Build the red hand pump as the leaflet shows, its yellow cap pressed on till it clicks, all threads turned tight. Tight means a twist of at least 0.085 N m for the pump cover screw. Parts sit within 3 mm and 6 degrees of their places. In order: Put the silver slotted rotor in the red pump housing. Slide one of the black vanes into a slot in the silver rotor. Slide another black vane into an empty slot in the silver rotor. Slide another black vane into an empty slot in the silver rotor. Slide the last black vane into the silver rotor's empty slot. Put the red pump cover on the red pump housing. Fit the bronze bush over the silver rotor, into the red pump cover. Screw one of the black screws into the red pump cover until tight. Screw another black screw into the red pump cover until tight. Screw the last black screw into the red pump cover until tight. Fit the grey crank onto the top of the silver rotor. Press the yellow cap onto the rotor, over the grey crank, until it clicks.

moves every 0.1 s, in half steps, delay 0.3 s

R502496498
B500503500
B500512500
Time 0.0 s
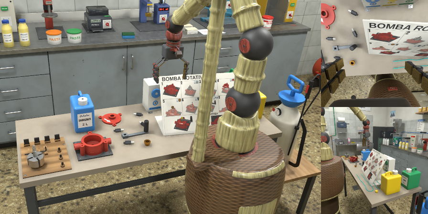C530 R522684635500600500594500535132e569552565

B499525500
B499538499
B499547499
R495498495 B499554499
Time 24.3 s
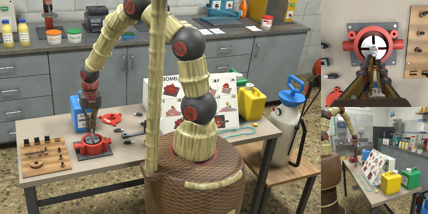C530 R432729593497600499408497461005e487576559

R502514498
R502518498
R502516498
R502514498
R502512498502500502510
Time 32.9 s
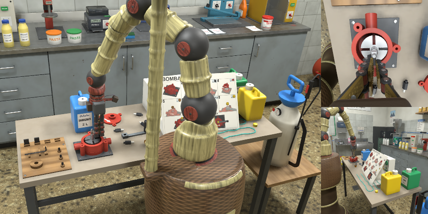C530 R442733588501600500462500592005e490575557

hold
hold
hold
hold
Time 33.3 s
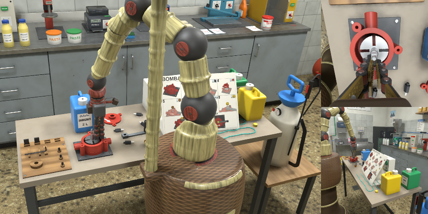C530 R442735588500600500462500592005e489577558

hold
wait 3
R502480498500498500503
R505462497500496500500
R504440493500488500500
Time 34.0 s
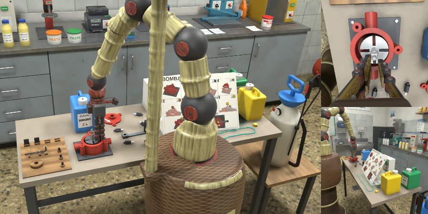C530 R442735588500600500462500592016e489577558

R500432488500484500500
R486432491500484500500
R470442496
R446460503
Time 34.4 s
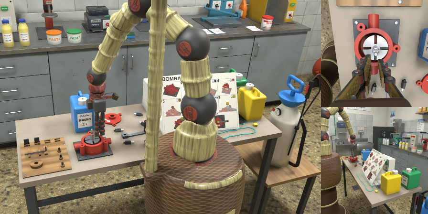C530 R442727588500600500457500590018e492573556

R427480505500502500500
R407500505500504500500
R391516504500506500500
R381528504500506502500
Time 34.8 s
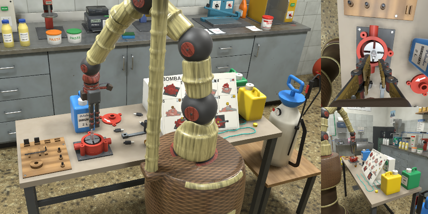C530 R435718587500600500452500588019e494568552

R379536504500506502500
R381538504500506502500
R381540502500506502500
R383540504501506504500
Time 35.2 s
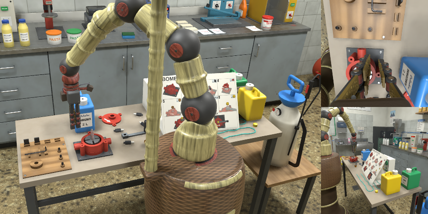C530 R412722588501600500455501590019e481577554

R387538503501506504500
R403532503501506504500
R420524502500506502500
R447516501
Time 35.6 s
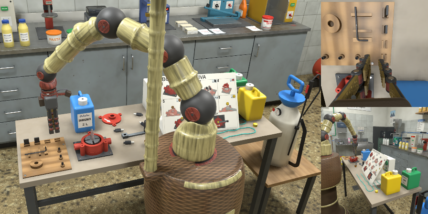C530 R388730589502600500459501591019e464593557

R465510501
R486502499
hold
hold
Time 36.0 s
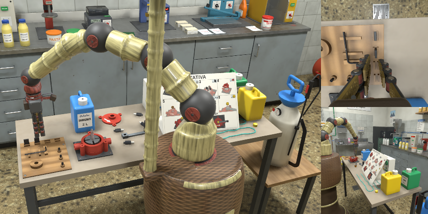C530 R373736590502600499462501593019e454607558

hold
hold
R502508500502500502500
R502518500
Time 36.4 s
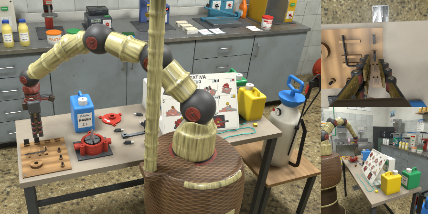C530 R371736590501600499462501593019e453608558

R502524498
R502518498500500500481
R502510498
R502504498
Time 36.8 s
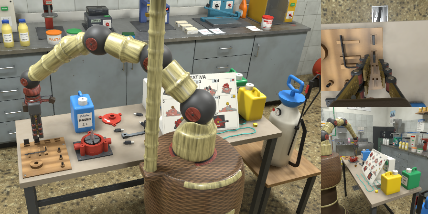C530 R371739590500600500462500593019e453609558

hold
hold
hold
hold
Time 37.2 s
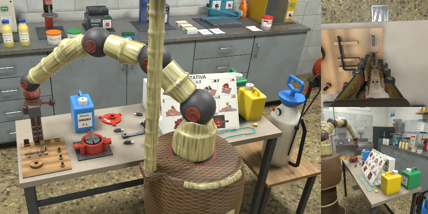C530 R371742590500600500462500593012e452611558

hold
hold
R504482499
R506466499
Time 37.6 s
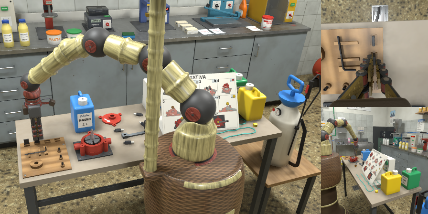C530 R371742590500600500462500593005e452612558

R513454497500506502500
R526454493500516500500
R548458485500532500500
R572464480500546500500
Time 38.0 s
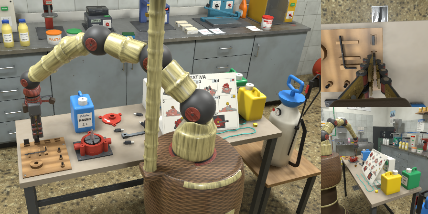C530 R371738590500600500462500593005e453610558

R597470475500562500500
R612470472498574498500
R621472470498580498500
R621476468498582498500
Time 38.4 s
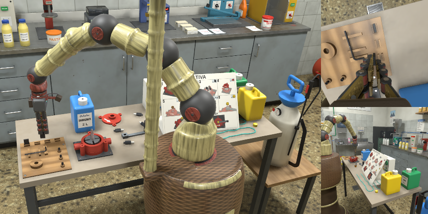C530 R382731587499600500486499599005e459599556

R623480468498584498500
R621480470498582498500
R620484474498580498500
R613488478498574498500
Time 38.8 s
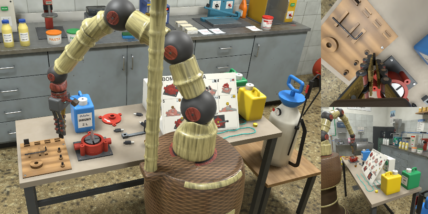C530 R405727581499600501540500592005e472584552

R598498490498562498500
R578504500498550500500
R556508505500534498500
R537506508500522498500
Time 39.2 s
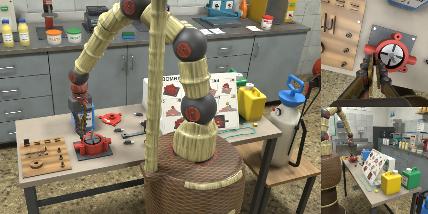C530 R428724577499600500581500558005e486573549

R518502504
R508500500500504500500
hold
hold
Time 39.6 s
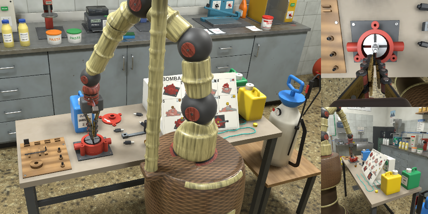C530 R438726578500600500592500539005e491571549

hold
R502502502
R499508506500498498500
R499510504
R500508502
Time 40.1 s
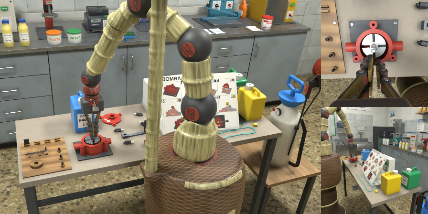C530 R438726578500600500592500538005e491571550

R502506498
R504504499
R504502499
hold
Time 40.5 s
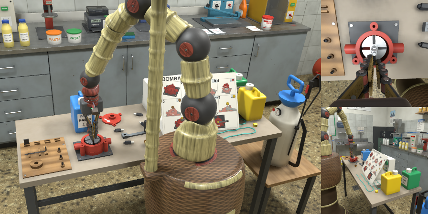C530 R438729579501600500592499539005e489573551

hold
hold
R502504498
R502510498
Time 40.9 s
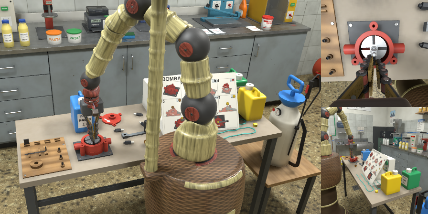C530 R438730579501600500592499539005e489573551

R502516500
R502516500
R502516500
R502512498500500500510
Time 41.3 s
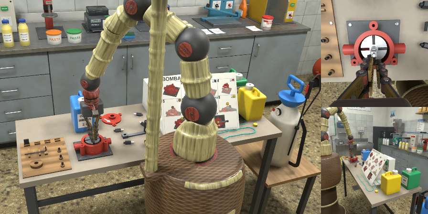C530 R438732579501600500592499539005e488574552

R502506498
R502498498
hold
hold
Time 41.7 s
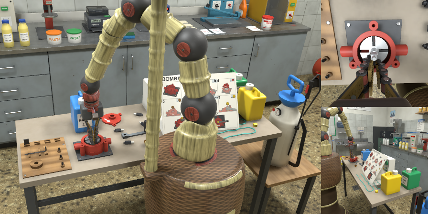C530 R438735579501600500592499539005e486576553

hold
hold
hold
hold
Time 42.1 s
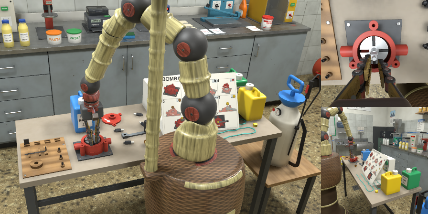C530 R438735579501600500592499539016e486577553

R500482498500500500503
R496468497500504500500
R479462492500516502500
R460470488500530500500
R426482491502546500500
R403494496502560500500
R383504504500570502500
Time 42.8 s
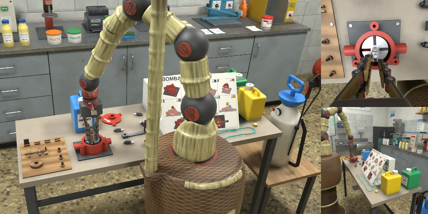C530 R436731578501600500594499535019e488574551

R376508509500574502500
R371510512500574502500
R369510512502572502500
R369510514501572504500
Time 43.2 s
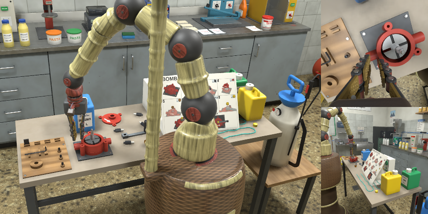C530 R418729577501600500600499498019e479579551

R370510514501572504500
R372510515501572504500
R377510513501568504500
R392510510501560504500
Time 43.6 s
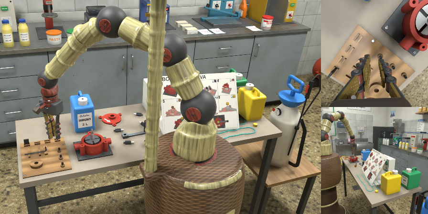C530 R391732580502600500586499450019e464592552

R412506508501550504500
R441502508501536504500
R462498504499522504500
R485498501500510502500
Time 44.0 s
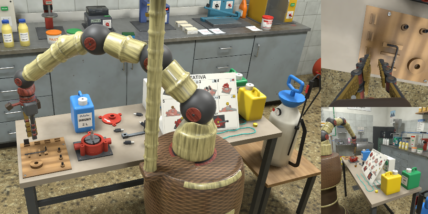C530 R366735583501600500554499416019e451609554

R496496499
hold
hold
R504508501
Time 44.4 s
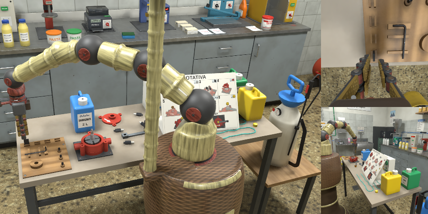C530 R357736584500600500538500408019e446618555

R506518501
R506526501
R504520501500500500481
R502510498
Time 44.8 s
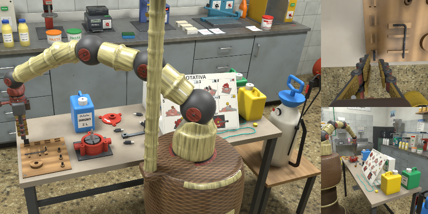C530 R356736584500600500538500408019e446618555

R502502498
hold
hold
R504496499
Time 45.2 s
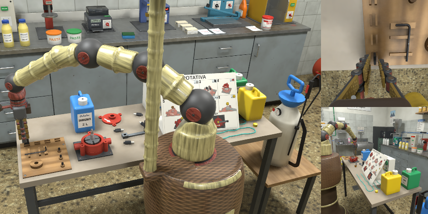C530 R357741585500600500538500408019e445621555

hold
hold
hold
hold
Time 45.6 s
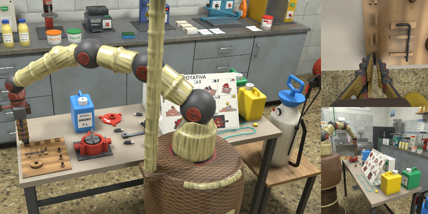C530 R357742585500600500538500408006e445622555

R504482499
R507468497
R513454499
R527452497
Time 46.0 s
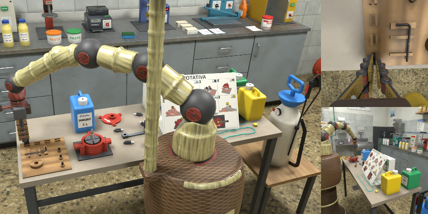C530 R357742585500600500538500408005e445622555

R551456498
R576464497
R601470496500500500500
R615472495
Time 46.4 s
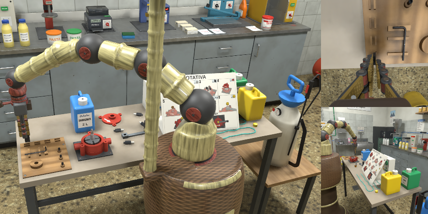C530 R359735584500600500538500408005e448615555

R624474495
R626476495
R626478495
R626480495
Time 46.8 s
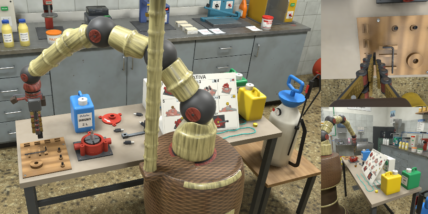C530 R377729584499600500538501408005e459598554

R626484495
R618486494
R601494496500498498500
R580502496
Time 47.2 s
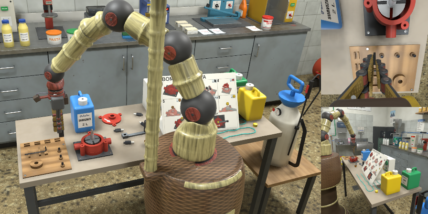C530 R402726583499600500538501408005e473583553

R558508498
R537506497
R519502498
R511500498
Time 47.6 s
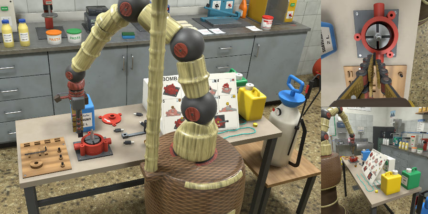C530 R422725583499600500539501408005e484576552

hold
hold
hold
R504502501
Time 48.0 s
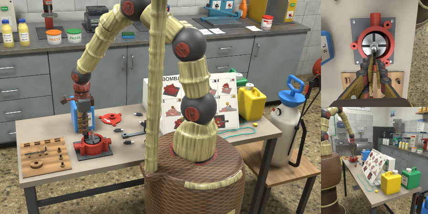C530 R427726582500600500539500408005e486575552

R506506501502500502500
R506510501
R504506499
R504506499
R502504498
